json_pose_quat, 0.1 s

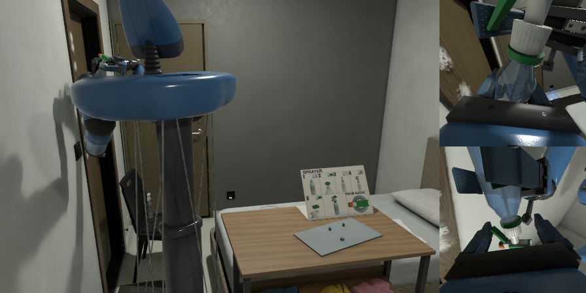R 559 26 1719, -25 97 4, -89 -21 -40, 88. L 620 15 1645, 80 -59 -1, -55 -74 -40, 57. Base. Camera -1161 597 1735, 76 -59 -27, -62 -78 -2
{"right": {"position": [0.559, 0.026, 1.719], "rotation": [0.550, -0.623, 0.301, 0.468], "gripper": 0.088}, "left": {"position": [0.620, 0.015, 1.645], "rotation": [0.081, 0.615, -0.353, 0.701], "gripper": 0.057}, "base": [0.000, 0.000, 0.000]}

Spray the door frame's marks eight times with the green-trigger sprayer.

{"right": {"position": [0.560, 0.029, 1.720], "rotation": [0.549, -0.624, 0.301, 0.468]}, "left": {"position": [0.620, 0.014, 1.646], "rotation": [0.081, 0.616, -0.354, 0.699], "gripper": 0.046}}
